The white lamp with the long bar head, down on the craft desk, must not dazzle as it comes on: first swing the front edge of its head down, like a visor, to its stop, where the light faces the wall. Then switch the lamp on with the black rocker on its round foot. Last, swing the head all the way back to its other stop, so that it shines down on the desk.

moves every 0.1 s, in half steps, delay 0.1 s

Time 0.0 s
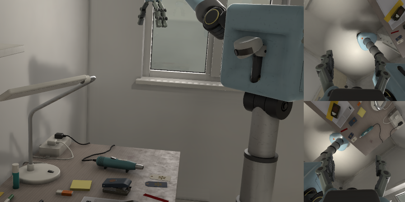C513 R499515632500600500437499578104e528466706 L606514489500600499437501578104e679438516

hold
R498500496498508496500
R496502489495520488500
R493502484491528482500
R490502481491530479492
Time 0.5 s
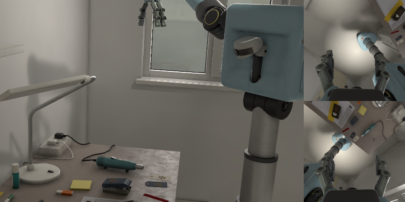C513 R498515630507600497447506585104e526466704 L606514489500600499437501578104e679438516

R488502480492532478500
R490500478492534478484
R490500478492534478500
R488502480492532478490
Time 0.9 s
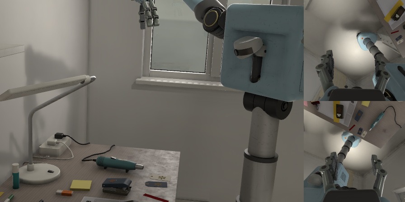C513 R496515626521597488471518594087e522466702 L606514489500600499437501578104e679438516

R487502478492532478500
R485502477494532479489
R485502477494532479500
R484502476492532478489
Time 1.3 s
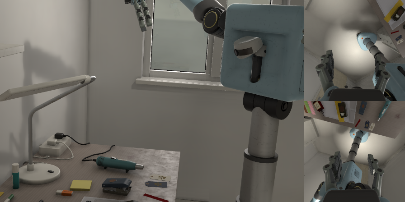C513 R493516621533592478497524597071e518467700 L606514489500600499437501578104e679438516

R484502476494532476500
R481504476494532476489
R481504473494532476500
R481504473494530476490
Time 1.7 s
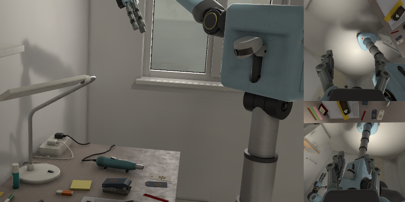C513 R489517615542584465525526593054e514470698 L606514489500600499437501578104e679438516

R481502473492530478500
R481502473491530477500
R479504472491530477500
R478504471491530474500
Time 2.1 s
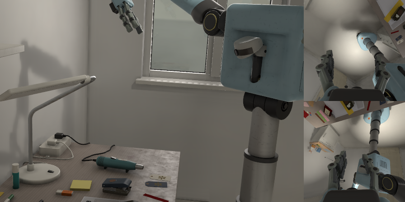C513 R485518609547574451549524584046e511473697 L606514489500600499437501578104e679438516

R478504471491530474500
R475504471489530475500
R475504471489530475500
R475502471489530475500
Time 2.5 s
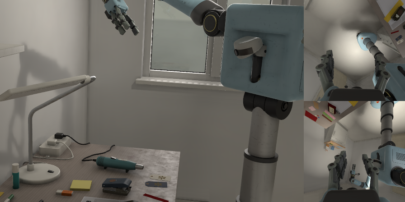C513 R480519603548561437570518569046e508477697 L606514489500600499437501578104e679438516

R475502471488528474500
R473504472488528474500
R472504474488528474500
R472504474487528476500
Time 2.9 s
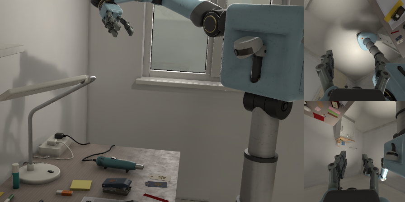C513 R475519597544546423585508553046e506483697 L606514489500600499437501578104e679438516

R472504474485528474500
R472504477485526474500
R471504478485526474500
R471506478486526473500
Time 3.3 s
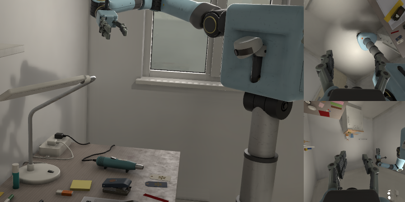C513 R469520592535530411593494535046e504490699 L606514489500600499437501578104e679438516

R473508480486526473500
R473510482486526473500
R473510482485526474500
R473512485483526473500
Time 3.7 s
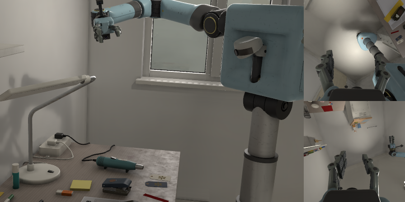C513 R463522588523515404596478519046e504498700 L606514489500600499437501578104e679438516

R478516486485524472500
R479518488485524472500e505568509
R482520487485522472500e508550509
R485522490482522472500e505526504
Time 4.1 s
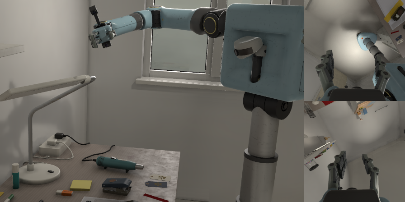C513 R459526585508501400591459506046e505510702 L606514489500600499437501578104e679438516

R485526490481526476500e506530505
R488528487483530483500
R487526481488534487500
R487522476493536489500
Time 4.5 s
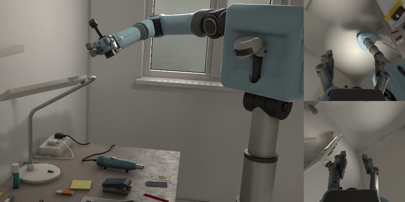C513 R456531582486490402584446494046e508522704 L606514489500600499437501578104e679438516

R487518468499538489500
R489516467504538485500
R493512468507536482500
R496508473507534480500
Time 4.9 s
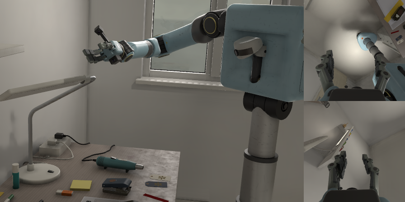C513 R454535576460494409573438472046e513544699 L606514489500600499437501578104e679438516

R497504479505532478500
R494500485505532475500
R492498494502532476500
R490498499498532475500
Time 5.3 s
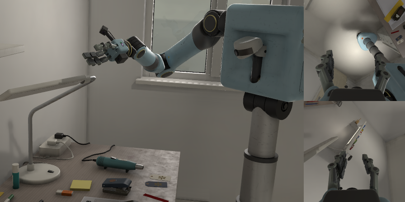C513 R453536573439506421553429454046e516563686 L606514489500600499437501578104e679438516

R488496505495532475500
R485494508492530475500
R484496513488530477500
R483498514487532478500
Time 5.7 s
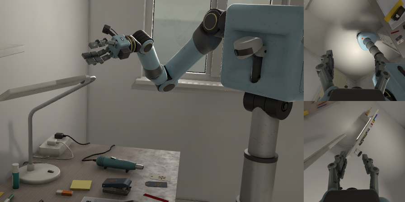C513 R450535575425514435528418450046e517574671 L606514489500600499437501578104e679438516

R481498516485532477500
R483498517484530479500
R483498517483528480500
R486500517484526481500
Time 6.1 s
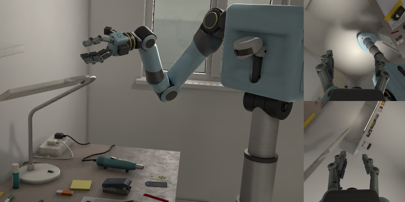C513 R446535578416520450504410456046e519580657 L606514489500600499437501578104e679438516

R491500511489518488500
R496500505
hold
hold
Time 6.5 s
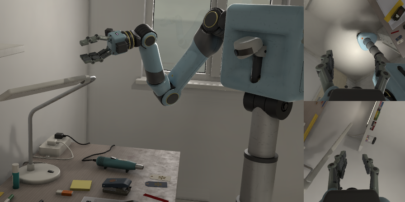C513 R445535579413523456496408460046e519581652 L606514489500600499437501578104e679438516

hold
hold
R500504500 L500504500
R500518500e500518497 L500518500e500518500
R500536500e500536497 L502536501e501538498
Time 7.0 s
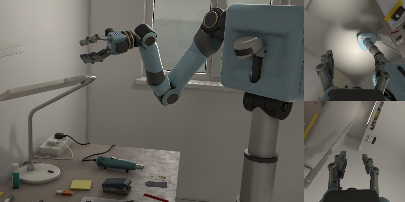C513 R445535579413523456496408460046e520582652 L606515489500600499437501578104e679439516

R500550500e501548498 L500548500e501548496
R500552500e504546501 L500550500e501548493
R502548501e503544503 L500548500e501546496
R502538501e494540498 L502538501e500542503
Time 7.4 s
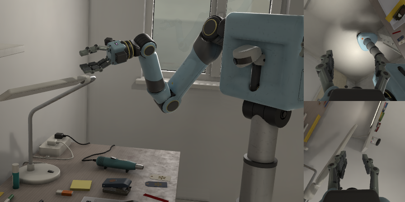C513 R445546579413523456496408460046e520592652 L606525489500600499437501578104e679449514

R500520503e488528495 L502520501e499530510
hold
R500498500500500500500
hold
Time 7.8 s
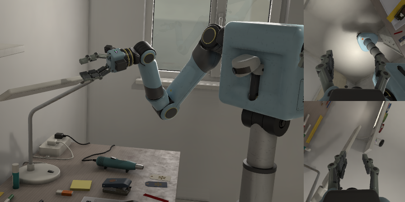C513 R445549580413523456496408460046e519596652 L606529489500600499437501578104e679453516

hold
R500502503498502499500
R496504507492510494500
R495508512485520487500
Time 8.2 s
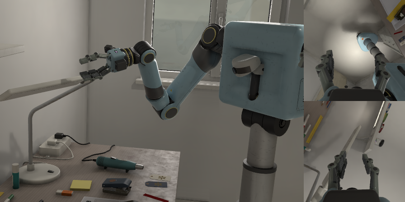C513 R445550580413523457495408461046e519596650 L606529489500600499437501578104e679453516

R493510512482526485500
R493510512482528485500
R494510513479528485500
R493512515479528485500
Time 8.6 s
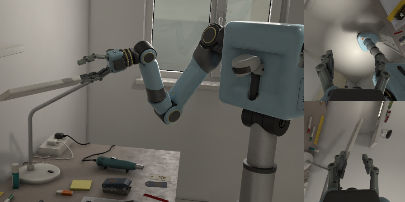C513 R443552582409528470479405476046e522599639 L606529489500600499437501578104e679453516

R493512515480526483500
R493510515482526485500 L500500500
R493510515482528485500
R494510513480528486500
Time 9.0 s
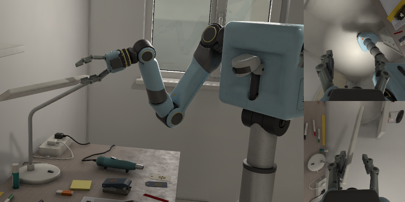C513 R441554586408535483465406495046e523599630 L606529489500600499437501578104e679453516

R493512515480526486500
R490512515482526485500
R486516517482524485500
R479520516485522487500
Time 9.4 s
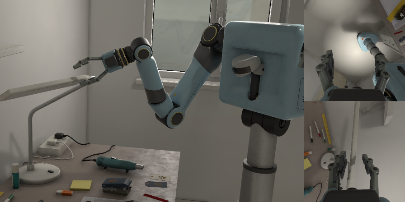C513 R439557589410544495456412516046e521597626 L606529489500600499437501578104e679453516

R465528517491514492500
R452530517495506496500
R454530514
R465522510
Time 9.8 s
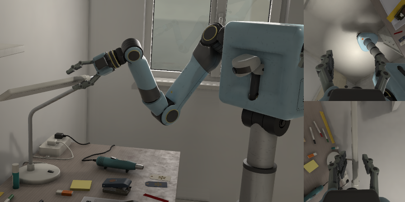C513 R431563592413549500453416525046e516595632 L606529489500600499437501578104e679453516

R482512506
hold
hold
R500498500500500500467
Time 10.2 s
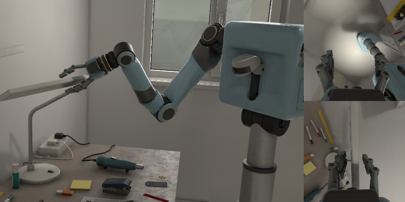C513 R428565593413548499453415525046e515594634 L606529489500600499437501578104e679453516

R500500500
hold
hold
hold
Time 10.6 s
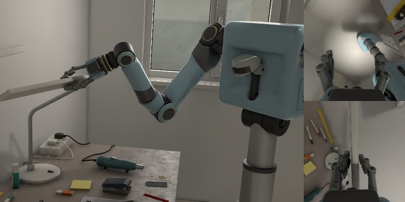C513 R428565593412548499453415525019e515594634 L606529489500600499437501578104e679453516

hold
R503502500502500501500
R503502500508500512500
R501502498513500524490
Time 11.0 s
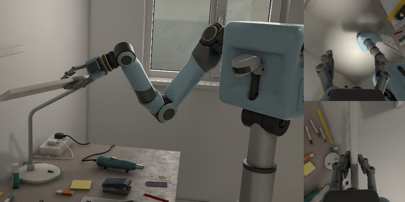C513 R427565593411545500456413524019e517595634 L606529489500600499437501578104e679453516

R503502500518500531500
R503502500518498531500
R503502500518498531500
R501502498520498530500
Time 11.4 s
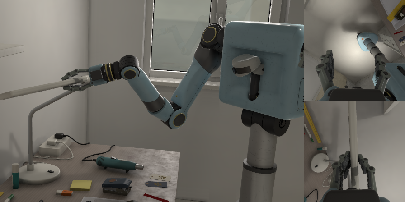C513 R428565593403523505478403513019e528601633 L606529489500600499437501578104e679453516

R503504500520500530500
R503504500521500531500
R503504500521500531500
R500504500520498530500
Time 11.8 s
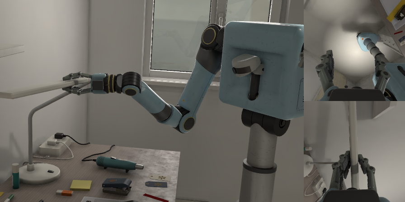C513 R428564593400498507502400500019e536605635 L606529489500600499437501578104e679453516

R500504500520498530500
R503506500520500530500
R503506500521500528500
R500506500521500528500
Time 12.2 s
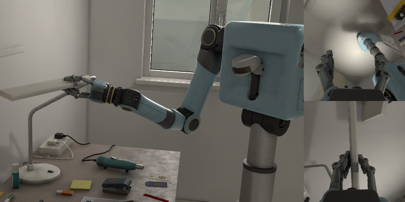C513 R428564593404474505525404488019e540606638 L606529489500600499437501578104e679453516

R500506500521500528500
R500508500521500528500
R500508500522500526500
R500508500522500526500
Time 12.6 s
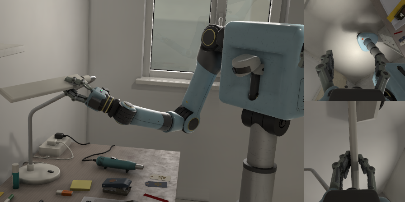C513 R428564593412452500547415477019e539606642 L606529489500600499437501578104e679453516

R499508502519500524500
R499508502517500520500
R500508500512502510500
R500508500509502502500
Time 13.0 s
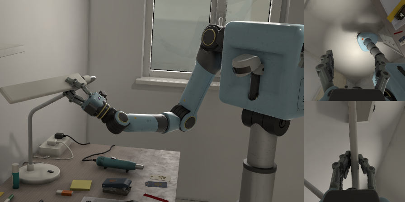C513 R428564592421439496560425471019e536605643 L606529489500600499437501578104e679453516

hold
hold
R499508502507502498527
hold
hold
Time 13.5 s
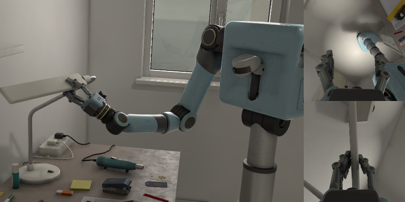C513 R428565592421439495559425470024e536605643 L606529489500600499437501578104e679453516

hold
hold
R503498500502500501500
R515510497500500500500
